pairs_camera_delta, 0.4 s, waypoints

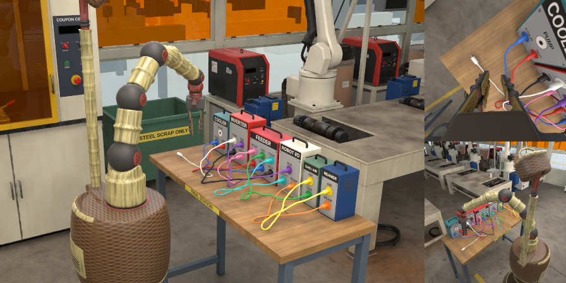R -83 -56 2550, -1 92 39, 100 1 0, 29. Base. Camera 958, 1 -94 -34

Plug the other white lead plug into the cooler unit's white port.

position x=-70 y=+18 z=+32 rotation rx=+0.4 ry=-27.1 rz=-8.7 | base forward=+0 left=+0 turn_left=+0.0
